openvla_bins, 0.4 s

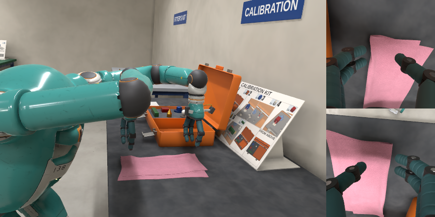R -125 123 950, -6 98 20, -34 -21 92, 47, tips 0 -33 145, 12 31 146, -12 31 146. L 116 122 1011, -5 98 19, 35 20 -92, 47, tips 0 33 145, 12 -31 146, -12 -31 146. Base. Camera 441, 7 -97 -25

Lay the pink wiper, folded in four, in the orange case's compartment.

149 115 113 141 60 114 108 128 128 128 128 128 128 128 128 128 114 111 119 141 60 116 107 128 128 128 128 128 128 128 128 128 128 128 128
